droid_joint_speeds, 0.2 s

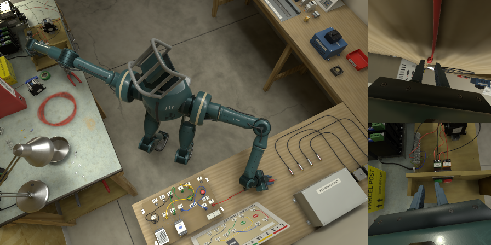R joints -13 127 -98 58 2 41 -147, -36 -871 192, -32 -46 -83, -82 57 0, 26. L joints 4 99 -37 95 -128 91 134, 229 706 24, -41 71 -57, -87 -49 0, 26. Torso joints 319. Base. Camera 671 320 1532, -38 -12 -92, -33 94 1

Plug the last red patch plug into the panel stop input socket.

[0.00, 0.00, 0.00, 0.00, 0.00, 0.00, 0.00, 0.77, -0.02, -0.06, 0.00, -0.07, -0.05, -0.03, -0.01, 0.77, 0.000, 0.000, 0.000, 0.00]
